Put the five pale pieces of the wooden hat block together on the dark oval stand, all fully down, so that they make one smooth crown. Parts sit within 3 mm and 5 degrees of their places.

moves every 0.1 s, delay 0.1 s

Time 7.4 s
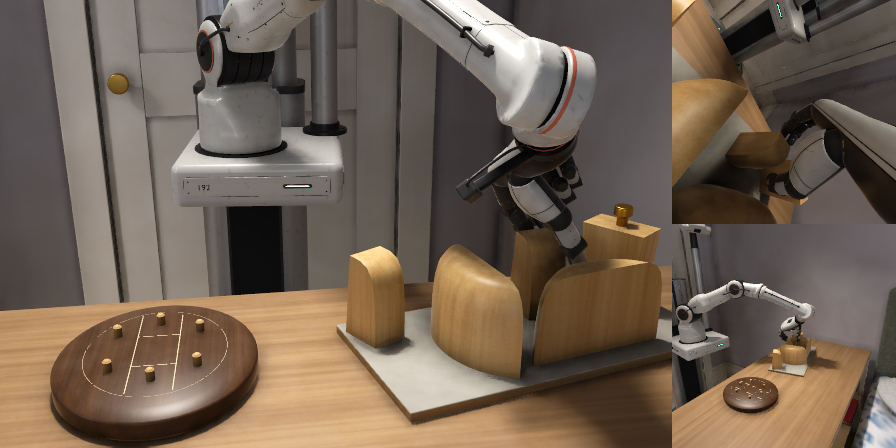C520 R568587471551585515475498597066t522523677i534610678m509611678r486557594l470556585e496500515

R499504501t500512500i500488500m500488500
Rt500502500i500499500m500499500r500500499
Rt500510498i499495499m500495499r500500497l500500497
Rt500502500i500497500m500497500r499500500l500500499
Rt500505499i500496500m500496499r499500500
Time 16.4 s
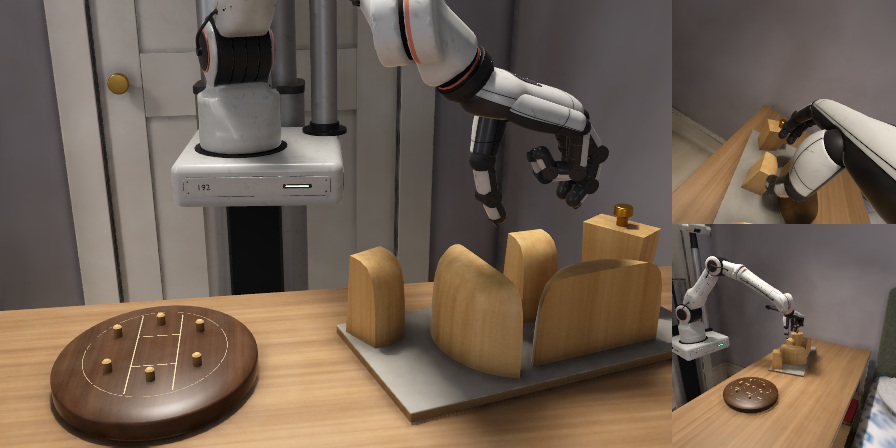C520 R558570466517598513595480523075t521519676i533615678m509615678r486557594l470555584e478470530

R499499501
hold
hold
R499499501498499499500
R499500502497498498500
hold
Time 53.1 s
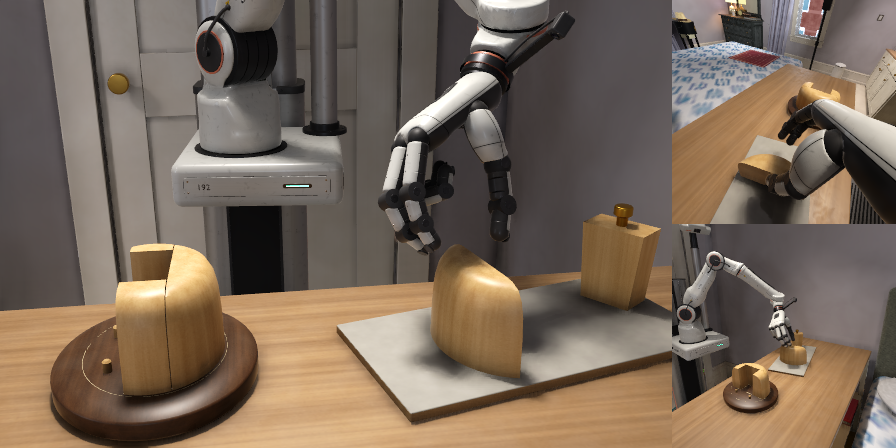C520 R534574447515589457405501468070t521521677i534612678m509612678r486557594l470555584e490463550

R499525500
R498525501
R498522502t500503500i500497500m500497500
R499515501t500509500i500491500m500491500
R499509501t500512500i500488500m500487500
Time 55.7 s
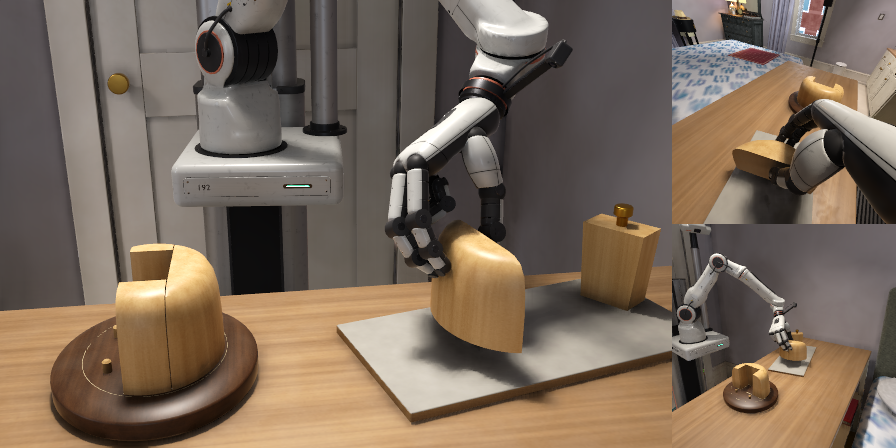C520 R533580447515589457405500467043t521533677i534597678m509597678r486560580l469559572e492465548

R470472498500502500500t503523494i498490497m500488495
R459470497499503499500t502522495m500488496
R453472496499503500500m499489496
R450475496500503500500t502523495m499488496
R450476496500503500500
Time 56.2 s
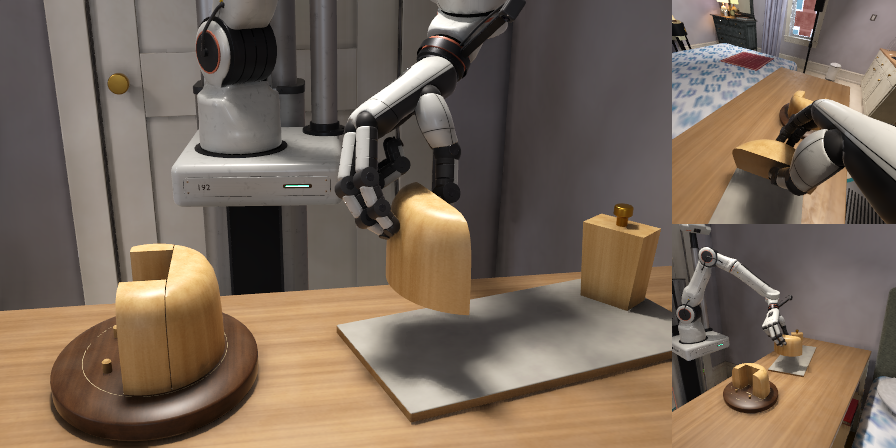C520 R516566445514589456404501471043t521533677i533597678m509597678r486561579l469559572e480457554

R448478496499504501500t502524494m500488496
R447480495499504501500
R448482495499504501500
R448483495499503501500
R447485496499503500500
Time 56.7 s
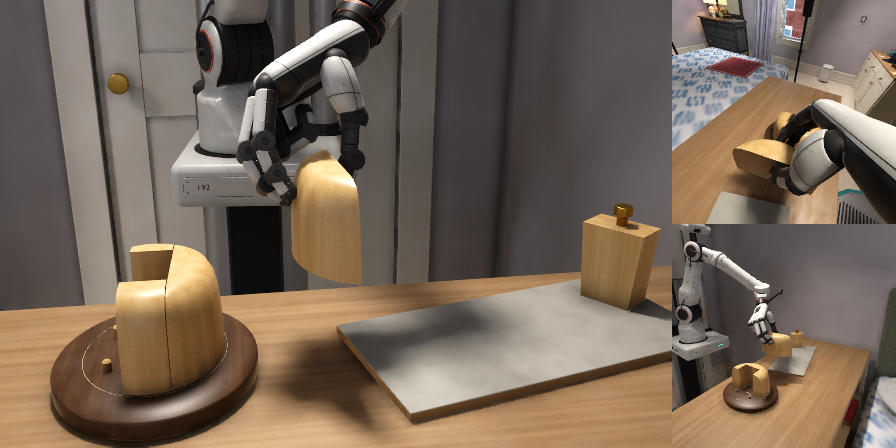C520 R488556442511589455403501476043t521533677i533597678m509597678r486561579l469559572e467452562

R446486496499504500500
R446487496500504501500
R445488495500504501500
R446491495499504501500
R446494495499504501500
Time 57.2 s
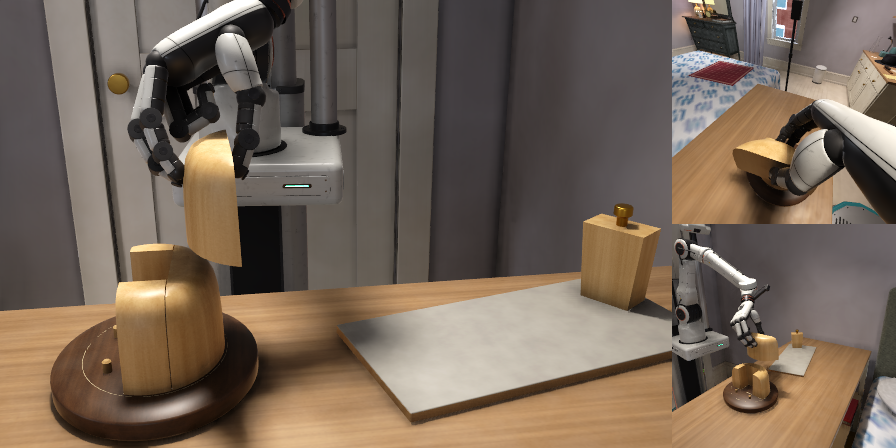C520 R459549440509589455402501481043t521533677i533597678m509597678r486561579l469559572e458449568

R447498495499504501500
R452502495
R463510497499503501500
R478517498
R490531499499502501500
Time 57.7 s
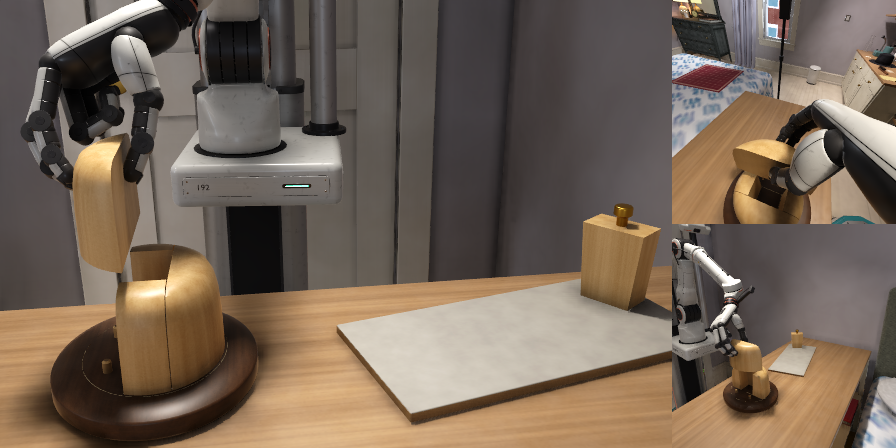C520 R433551437507588454401501486043t521533677i533597678m509597678r486561579l469559572e455449568

R497542501
R501544501
R502537501
R501528501
R500518501
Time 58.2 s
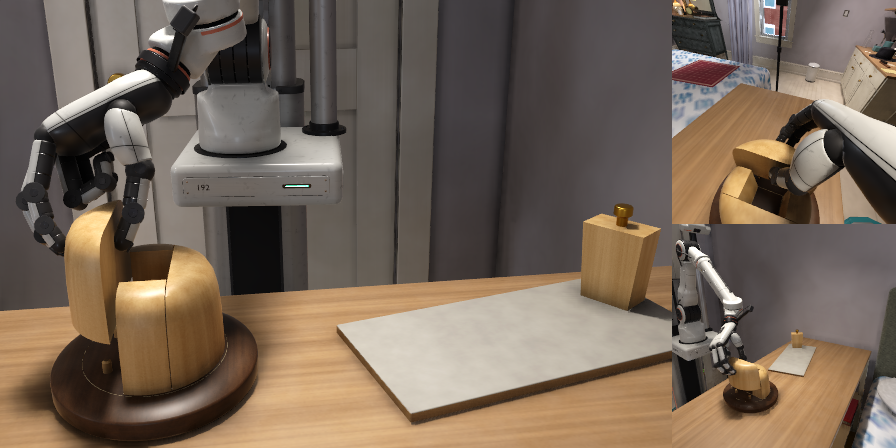C520 R431571437506588453401500488043t521533677i533597678m509597678r486561579l469559572e455452556

R500508502
hold
hold
R500498501
R500499501
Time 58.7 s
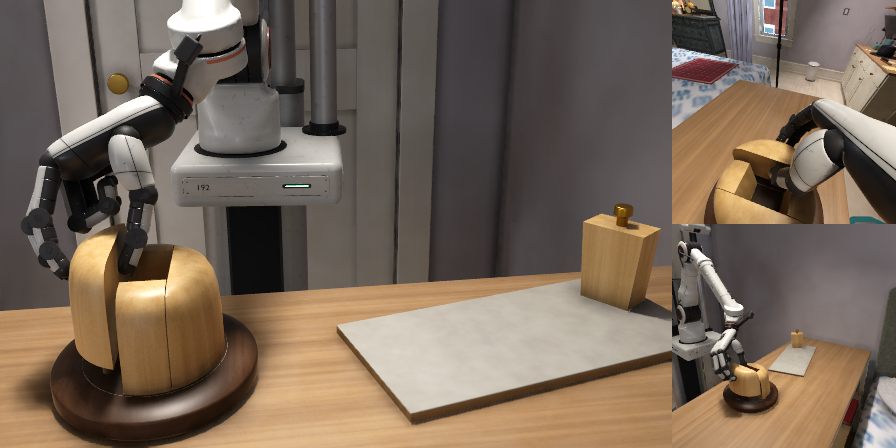C520 R431576437506588453401500488043t521533677i533597678m509597678r486561579l469559572e455454552

R502501502
R504504503499500500500
R504505503
R502504502
R500503502
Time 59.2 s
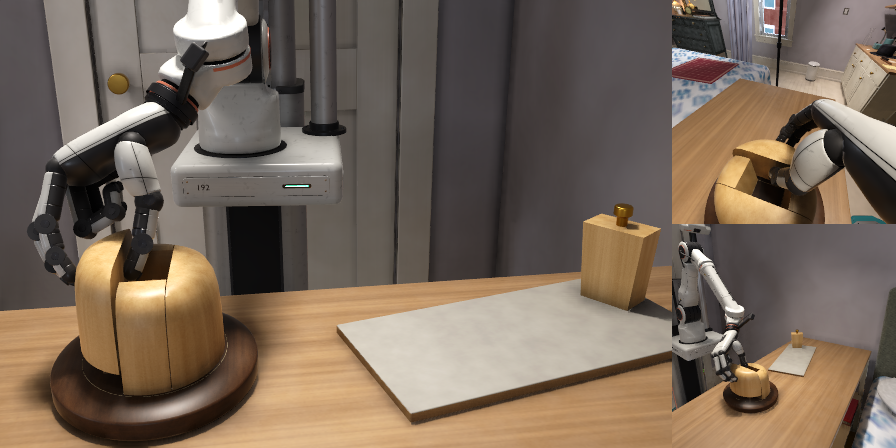C520 R432578437506588453401500488043t521533677i533597678m509597678r486561579l469559572e456454551

R500504502
R500505501
R500506501
R499507502
R499505502
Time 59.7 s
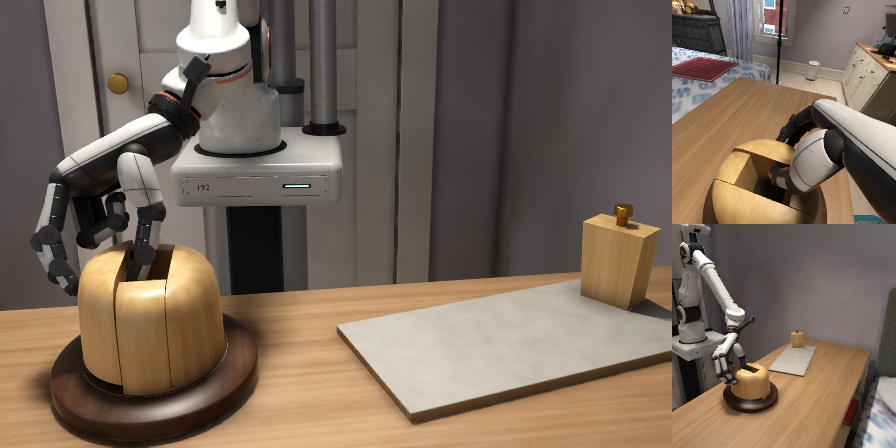C520 R432582437506588453401500488043t521533677i533597678m509597678r486561579l469559572e456455549

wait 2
Rt502525494i499489497m500487495
hold
R500500501t501519496i499492498m500490497
R500499501t500506499i499497500m500497499
R500497502t500499500i500501500m500501500
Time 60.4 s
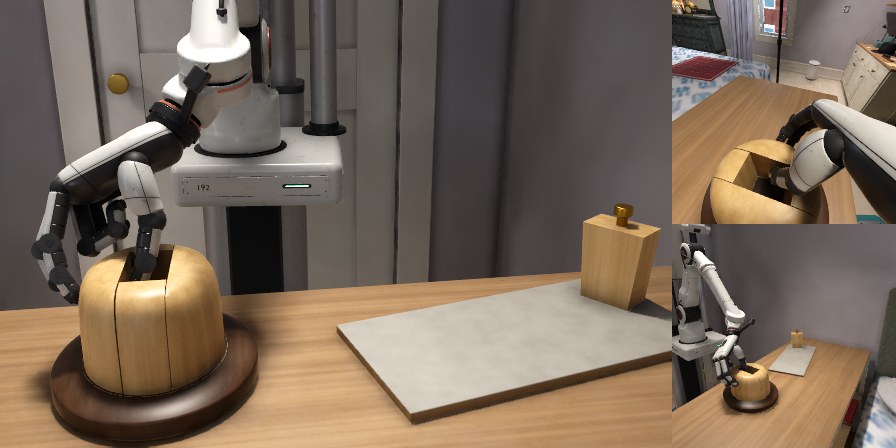C520 R432584437506588452401500488043t522533677i534597678m509597678r486561579l469559572e456456547

Rt500499500i500502500m500501500
Rt500499500i500502500m500502500
Rt500498500i500502500m500502500
Rt500496500i500504500m499506500r500499502l500499502
Ri500504500m500505500r500496504
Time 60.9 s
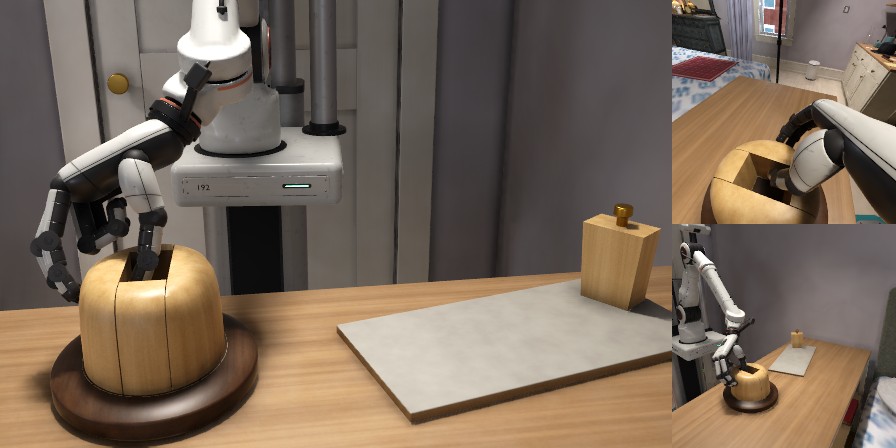C520 R432583437506588452401500488049t521530677i534600678m509600678r486561579l469559572e456455548

R499496501t500499500r500497509l501497508
R499488501r500499506l501498505
R500478501i500501500r500500504l502497505
R500468501t500501500r500500503l501498504
R504467501500498500500
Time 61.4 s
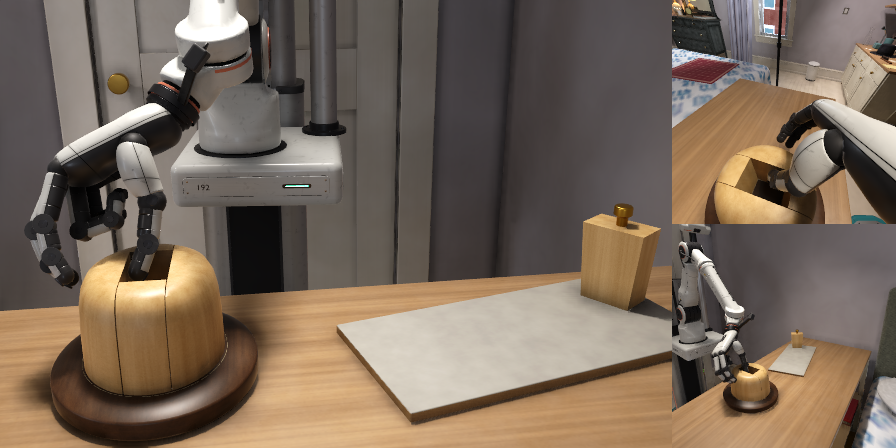C520 R432577437506588452401500488055t521528677i534604678m509605678r486557588l470555579e456454551

R511472503501496501500r500500503
R521479506501494502500t500506500i500495500m500494500r500500504l500501503
R535484509502492502500
R544488511502490502500i500495500m500494500
R549491513502490502500i500499500m500498499
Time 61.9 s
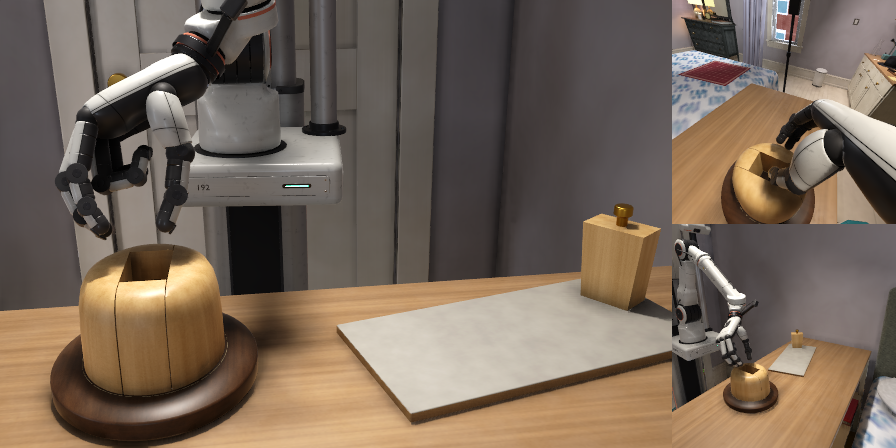C520 R444564440508589455403497478045t522534677i534600678m509599678r486557593l470555584e457450563

R550494514502490502500t500509498i499496499m500495498r500500498l501501498
R551496514502489502500t500500499i499500500m500499500r500500501l501500500
R550498513502489502500t500507498i500496499m500496499r500500499l500500499
R550499513503489502500t500497501i501501501m500501501r500500501l500500501
R551500513503489502500t500501500i501500500m500499500
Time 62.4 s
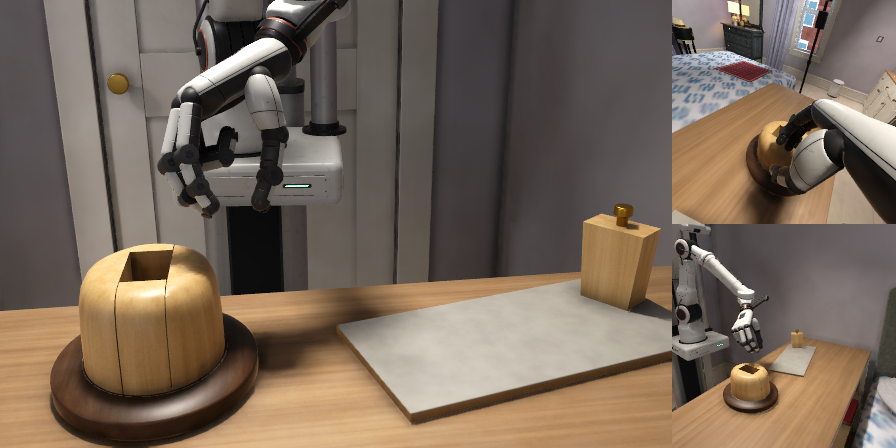C520 R472562447510591459408493460036t522539675i533597677m509595677r486557593l470555584e460449569

R551501513503489502500t500506499i500497499m500497499r500501497l501501497
R550501513502489502500t500499501i500499500m500501500r500500501l500500501
R551501513502489501500t500497501r500500501l500500501
R550501513503489501500
R550501513503489502500
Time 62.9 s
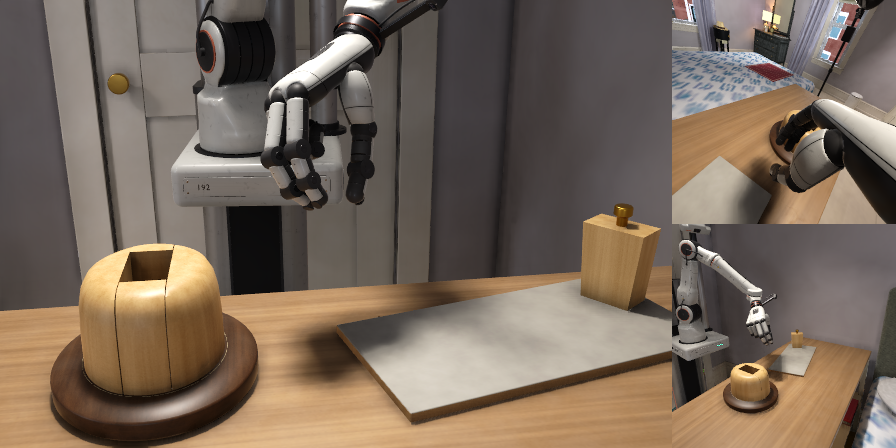C520 R499562454513593465418490443037t521538676i534596678m509596678r486557594l470556584e464450569

R550501513502489502500
R551502513502489502500
R550502513503489502500
R550502512503489501500
R550502512502489501500
